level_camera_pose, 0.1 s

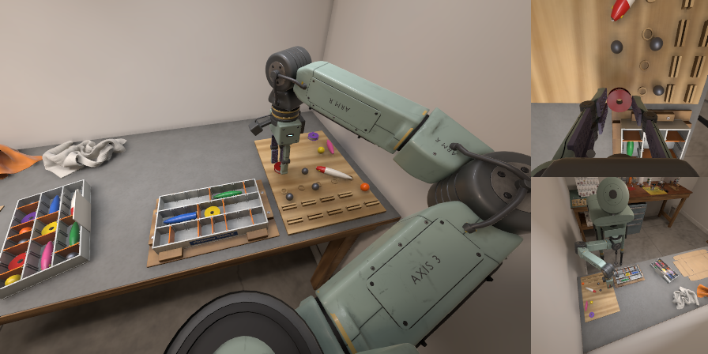R 45 381 424, 0 100 1, 25 1 -97, 39. Base. Head -14 46. Camera 1262, 0 72 69, 100 0 0
R511595356500600501525501403039 B500500500 E500500

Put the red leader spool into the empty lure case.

R504595345500600500525500403034
